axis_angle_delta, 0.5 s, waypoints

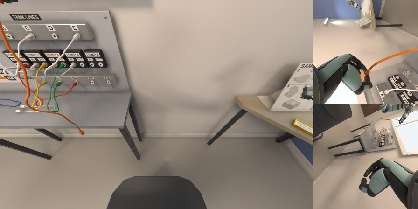R 345 -442 1148, 45 -12 -88, 26 97 0, 0, tips 15 31 91, 16 48 92, 6 37 63. L 426 295 1343, 69 18 -70, -25 97 0, 4, tips 12 -27 90, 15 -48 93, 6 -38 52. Base. Head 0 43. Camera 137 -5 1369, 64 0 -77, 0 -100 0

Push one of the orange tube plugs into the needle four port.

right position: 0.0 0.2 0.1; rotation: -0.99 -0.07 -0.10 0.1; thumb: 0.0 0.0 0.0; index: 0.0 0.0 0.0; middle: 0.0 0.0 -0.1
left position: 0.0 0.3 -0.1; rotation: -0.98 0.16 -0.10 0.2; gripper: 0.0; thumb: 0.1 -0.6 -0.2; index: 0.1 0.7 -0.4; middle: 0.0 0.0 0.1
base: 0.0 0.0 0.0
